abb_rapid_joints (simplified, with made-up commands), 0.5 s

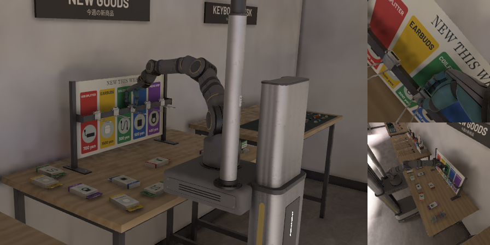R joints 42 51 38 55 -15 43 -22, 658 -184 242, 6 1 -100, 100 6 6, 22, tips 13 22 105, 18 57 106, 3 56 106. Torso joints 575. Base. Camera -682 1275 622, 57 -79 -22, -81 -59 3
MoveAbsJ [41.6,51.2,37.9,55.2,-14.5,42.8,-21.6], v10, fine, tool0;
g_MoveTo 21.5;
Set_thumb [13.3,22.2,105.0];
Set_index [18.2,56.6,105.7];
Set_middle [3.1,56.1,105.6];
Set_torso [575.1];
Set_base [0.0,0.0,0.0];

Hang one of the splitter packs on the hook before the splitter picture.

MoveAbsJ [63.3,31.7,47.4,80.2,-2.3,41.7,-28.9], v200, fine, tool0;
g_MoveTo 54.0;
Set_thumb [12.8,4.5,105.0];
Set_index [17.2,74.6,105.8];
Set_middle [3.1,73.6,105.6];
